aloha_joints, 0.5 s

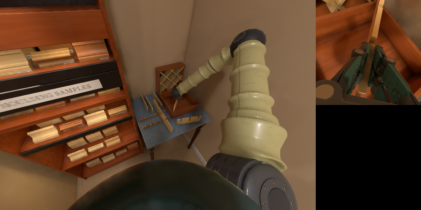R joints 120 45 13 105 39 50 -46, 768 -559 981, 50 -49 -71, -70 -71 0, 10. Torso joints 840. Base. Head -25 46. Camera 124 -35 1689, 63 -29 -72, -42 -91 0
[2.086, 0.785, 0.231, 1.830, 0.681, 0.869, -0.803, 0.09, 0.840, 0.000, 0.000, 0.000, -0.431, 0.810]

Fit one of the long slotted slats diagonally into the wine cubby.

[2.065, 0.783, 0.237, 1.824, 0.664, 0.871, -0.786, 0.00, 0.840, 0.000, 0.000, 0.000, -0.431, 0.810]
